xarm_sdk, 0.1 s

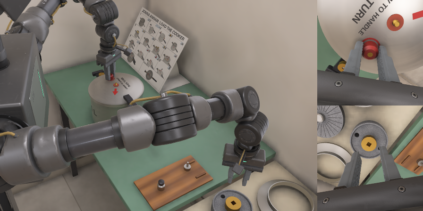R 680 -220 197, 0 0 -100, -91 41 0, 32. L 363 420 184, 0 0 -100, -67 -74 0, 25. Base. Camera 291 -803 988, 18 76 -62, 98 -20 3
right.set_servo_cartesian([679.8, -219.7, 197.4, -179.9, -0.1, -114.4])
right.set_gripper_position(244)
left.set_servo_cartesian([362.5, 419.6, 183.6, -179.8, 0.1, -41.9])
left.set_gripper_position(192)
base.move(0.0, 0.0, 0.0)

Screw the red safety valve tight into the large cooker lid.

right.set_servo_cartesian([679.7, -219.9, 198.0, -179.9, -0.1, -114.4])
left.set_servo_cartesian([362.7, 419.9, 183.4, -180.3, -0.2, -63.7])
left.set_gripper_position(0)
